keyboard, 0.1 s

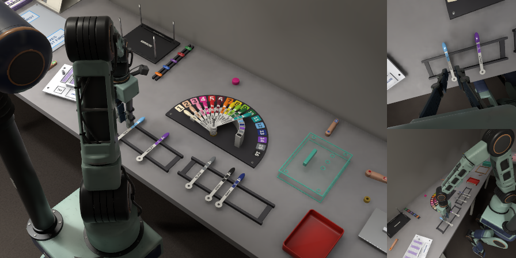R -209 1157 1037, 0 100 0, 76 0 -65, 23. Base. Camera 1238, 0 76 65, 100 0 0

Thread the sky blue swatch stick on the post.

> a1 f6
